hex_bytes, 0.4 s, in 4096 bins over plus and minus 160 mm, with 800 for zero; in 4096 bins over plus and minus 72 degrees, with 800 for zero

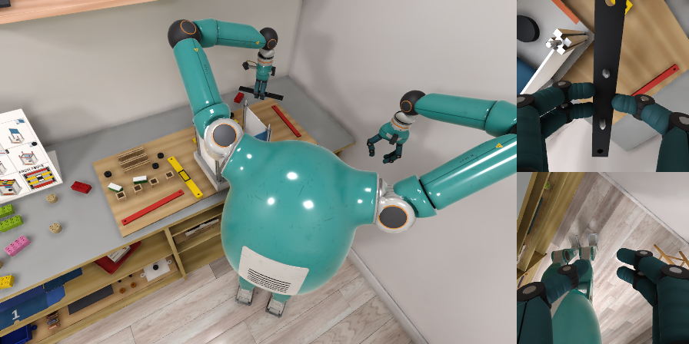R 489 743 666, -1 100 0, 93 1 -38, 31, tips 0 -25 145, 12 23 147, -12 23 147. L 72 745 966, 0 100 0, 26 0 96, 16, tips 0 18 129, 12 -15 130, -12 -16 130. Base. Camera 1001, 6 79 61, 100 -8 0

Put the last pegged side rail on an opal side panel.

800800800800800800C2180080080080080080080080080075048A72D8027FDAF1FCB800800800800800800800800800800800800
